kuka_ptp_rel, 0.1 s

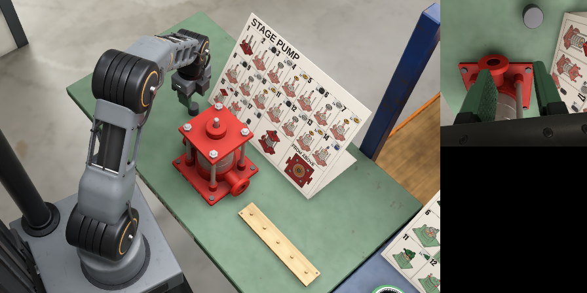R joints -40 28 102 1 50 108, 409 299 142, -1 1 -100, 93 37 0, 43. Torso joints 498. Base. Camera 45 -479 1254, 27 46 -85, 88 -48 2

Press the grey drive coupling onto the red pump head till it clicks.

PTP_REL {A1 -0.62, A2 3.90, A3 -2.59, A4 0.01, A5 -1.32, A6 0.59}
